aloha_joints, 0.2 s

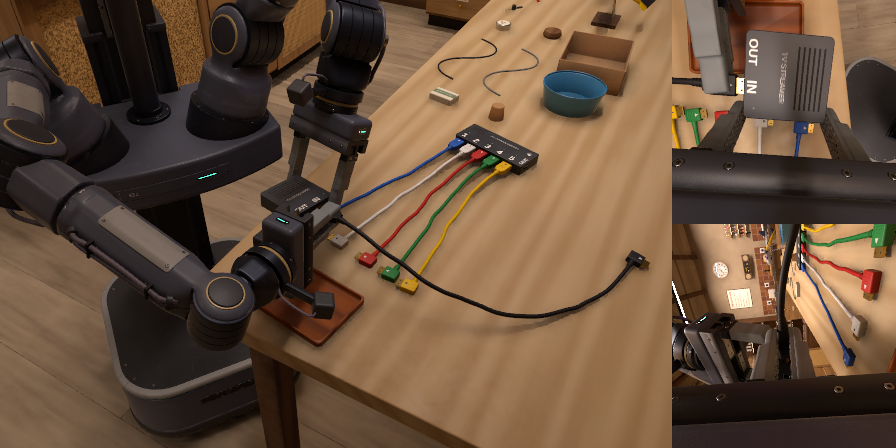R joints -3 84 33 41 29 86 -18, 526 158 108, -53 85 -8, 4 -7 -100, 10. L joints 24 21 31 107 -15 46 -56, 458 165 109, 15 -35 -92, -93 -37 -1, 74. Torso joints 435. Camera 1076 -88 616, -68 32 -66, 43 90 -1
[0.421, 0.369, 0.540, 1.874, -0.258, 0.803, -0.982, 0.68, -0.048, 1.470, 0.579, 0.716, 0.511, 1.508, -0.312, 0.09, 0.435]

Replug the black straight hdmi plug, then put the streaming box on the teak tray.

[0.426, 0.365, 0.539, 1.877, -0.254, 0.790, -0.981, 0.50, -0.048, 1.469, 0.578, 0.723, 0.508, 1.514, -0.313, 0.00, 0.435]
